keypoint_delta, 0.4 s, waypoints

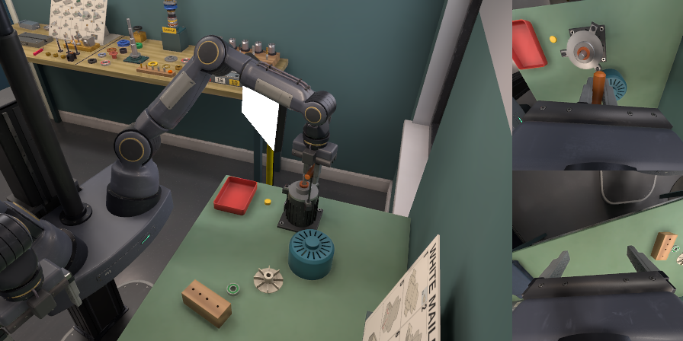R -380 669 381, 0 100 0, 52 0 85, 110. L 155 709 845, 0 100 0, 86 0 -51, 16. Camera 1751, 0 63 78, 100 0 0

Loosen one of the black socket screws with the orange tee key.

R500500500500500500500500500 L500502500473501498527501502
